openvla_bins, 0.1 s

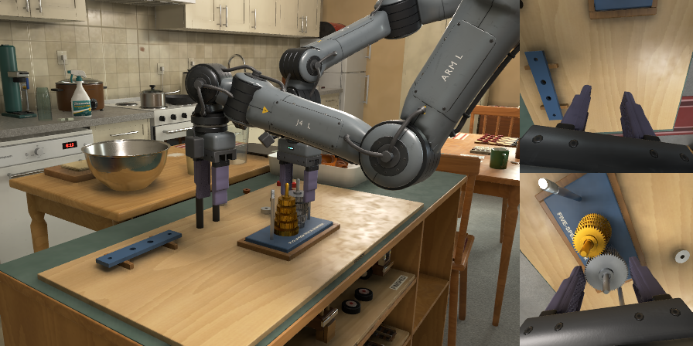R 87 45 1090, -1 97 25, -65 -20 74, 64. L -92 41 900, -1 97 25, 65 19 -74, 44. Base. Camera 425, 1 -97 -25

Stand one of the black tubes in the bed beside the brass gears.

129 122 127 128 128 128 174 128 128 128 128 128 128 119 128 128 128
